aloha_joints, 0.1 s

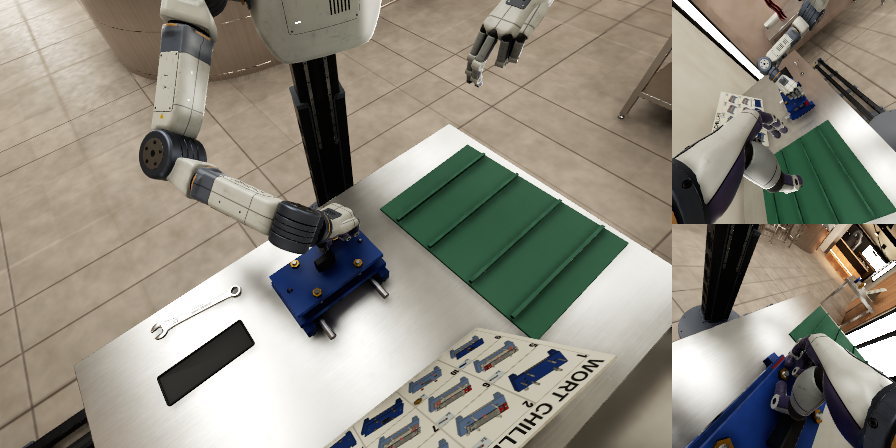R joints 46 29 -55 82 89 -92 -88, 474 -115 85, 0 0 -100, -64 77 0, 13, tips 17 27 106, 18 67 108, 7 44 74, -10 40 66, -21 39 60. L joints 106 83 -95 129 114 -64 -25, 388 242 347, 0 0 -100, -37 93 0, 70, tips 15 -5 125, 24 -89 125, 6 -89 125, -10 -40 66, -22 -40 59. Torso joints 839. Base. Camera 898 -171 745, -57 9 -82, 29 95 -10
[1.859, 1.448, -1.653, 2.244, 1.982, -1.110, -0.432, 0.73, 0.015, -0.005, 0.125, 0.024, -0.089, 0.125, 0.006, -0.089, 0.125, -0.010, -0.040, 0.066, -0.022, -0.040, 0.059, 0.799, 0.514, -0.954, 1.434, 1.549, -1.611, -1.543, 0.13, 0.017, 0.027, 0.106, 0.018, 0.067, 0.108, 0.007, 0.044, 0.074, -0.010, 0.040, 0.066, -0.021, 0.039, 0.060, 0.839, 0.000, 0.000, 0.000]

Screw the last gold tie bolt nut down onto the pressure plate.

[1.859, 1.449, -1.653, 2.245, 1.982, -1.110, -0.431, 0.73, 0.015, -0.005, 0.125, 0.024, -0.090, 0.125, 0.006, -0.090, 0.125, -0.010, -0.040, 0.066, -0.022, -0.040, 0.059, 0.794, 0.518, -0.952, 1.439, 1.548, -1.605, -1.537, 0.08, 0.017, 0.032, 0.106, 0.018, 0.062, 0.108, 0.007, 0.044, 0.074, -0.010, 0.040, 0.065, -0.021, 0.039, 0.060, 0.839, 0.000, 0.000, 0.000]
